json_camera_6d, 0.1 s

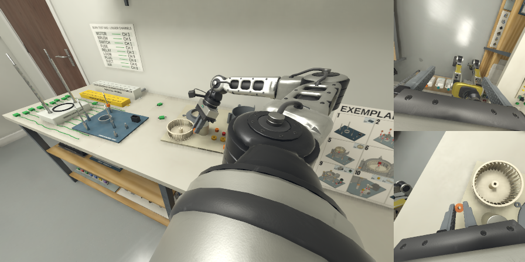R -3 -10 614, -45 78 44, -29 -59 76, 18. L -304 112 -79, 0 79 62, 40 -56 72, 110. Base. Head -66 38. Camera 481, 0 -79 -62
{"right": {"position": [-0.003, -0.010, 0.614], "rotation": [-0.848, -0.210, -0.487, -0.289, -0.588, 0.756], "gripper": 0.018}, "left": {"position": [-0.304, 0.112, -0.079], "rotation": [-0.914, -0.249, 0.319, 0.405, -0.563, 0.720], "gripper": 0.110}, "base": [0.000, 0.000, 0.000], "head": [-1.153, 0.662]}

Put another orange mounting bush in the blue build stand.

{"right": {"position": [-0.048, -0.035, 0.593], "rotation": [-0.845, -0.214, -0.489, -0.288, -0.590, 0.755], "gripper": 0.000}, "left": {"position": [-0.304, 0.112, -0.080], "rotation": [-0.914, -0.250, 0.319, 0.405, -0.563, 0.720], "gripper": 0.110}, "base": [0.000, 0.000, 0.000], "head": [-1.152, 0.662]}
